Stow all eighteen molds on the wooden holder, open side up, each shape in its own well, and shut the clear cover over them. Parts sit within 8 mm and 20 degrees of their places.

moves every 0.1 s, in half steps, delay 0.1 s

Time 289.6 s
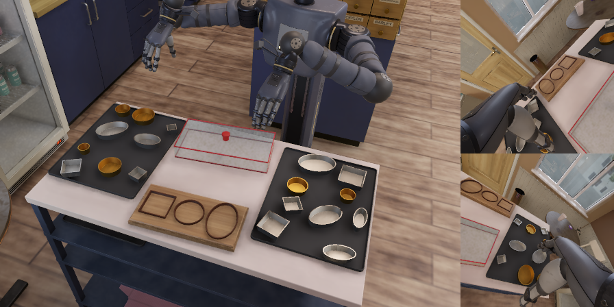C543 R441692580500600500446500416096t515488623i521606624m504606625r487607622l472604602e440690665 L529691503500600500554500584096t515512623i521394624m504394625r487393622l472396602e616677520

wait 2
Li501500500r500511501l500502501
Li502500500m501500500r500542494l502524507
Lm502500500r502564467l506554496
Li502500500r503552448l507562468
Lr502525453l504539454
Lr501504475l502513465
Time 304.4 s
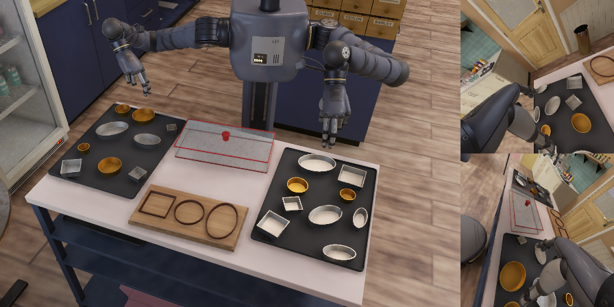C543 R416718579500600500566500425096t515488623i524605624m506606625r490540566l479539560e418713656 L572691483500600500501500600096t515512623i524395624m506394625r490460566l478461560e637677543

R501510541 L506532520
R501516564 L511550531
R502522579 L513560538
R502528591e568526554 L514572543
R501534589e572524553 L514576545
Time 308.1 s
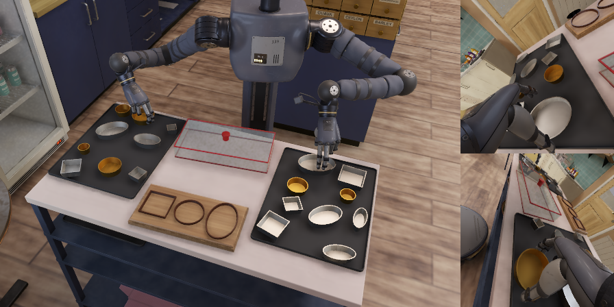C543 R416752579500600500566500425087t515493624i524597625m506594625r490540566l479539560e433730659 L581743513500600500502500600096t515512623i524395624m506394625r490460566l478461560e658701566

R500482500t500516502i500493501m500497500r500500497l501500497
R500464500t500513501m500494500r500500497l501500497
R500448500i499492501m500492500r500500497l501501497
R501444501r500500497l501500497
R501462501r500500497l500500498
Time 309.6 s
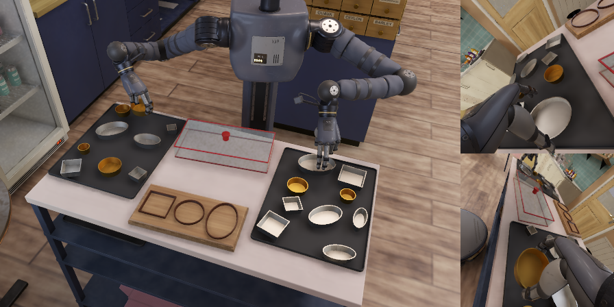C543 R416741579500600500566500425082t515497624i524595626m506595625r490542556l478542551e427725659 L581743513500600500502500600096t515512623i524395624m506394625r490460566l478461560e658701566

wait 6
Re506522483
Re511540469
Re514544463
Re512536466
hold
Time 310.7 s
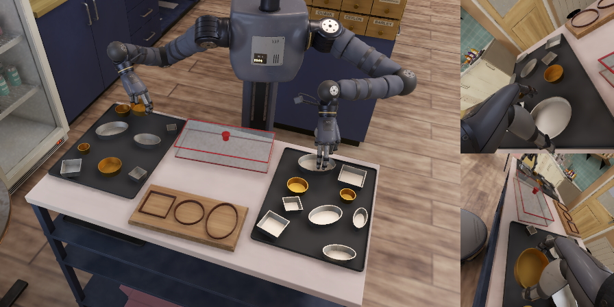C543 R416741579500600500566500425082t515497624i524595626m506595625r490542556l478542551e430732654 L581743513500600500502500600096t515512623i524395624m506394625r490460566l478461560e658701566

hold
hold
R507492484500502500500e487490499
R517486463500504500500e479486490
R527486442500506500500e472488474
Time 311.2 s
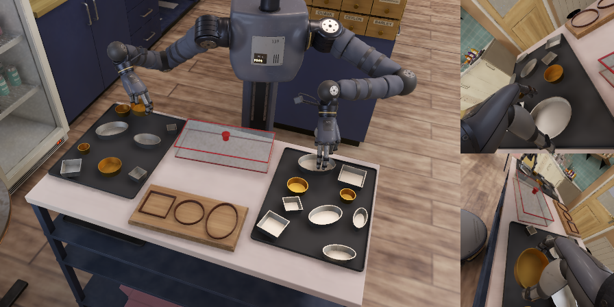C543 R416740578500600500565500424082t515497624i524595626m506595625r490542556l478542551e429733652 L581743513500600500502500600096t515512623i524395624m506394625r490460566l478461560e658701566

R533486425500510500500
R539486414500512500500
R543488407500512500500
R543490404500512500500
R543492404497512500500
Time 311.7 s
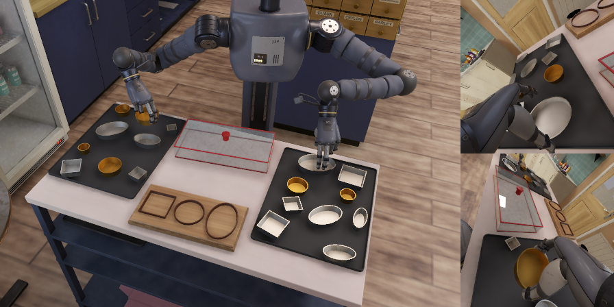C543 R425737558500600501559501419082t515497624i524595626m506595625r490542556l478542551e420729641 L581743513500600500502500600096t515512623i524395624m506394625r490460566l478461560e658701566

R543494404497512500500
R544494403499512499500
R544494403499512499500
R546496404497512500500
R542498411497512500500
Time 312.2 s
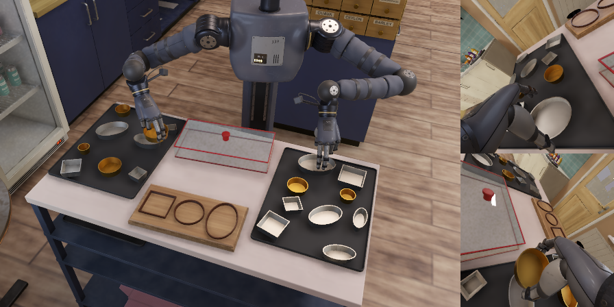C543 R437735531500600501550501413082t515497624i524595626m506595625r490542556l478542551e408717622 L581743513500600500502500600096t515512623i524395624m506394625r490460566l478461560e658701566

R536500420497510500500e488462425
R533500420499510499500e513514417
R537500413499512499500e536548403
R544502405497512500500
R546504404497510500500
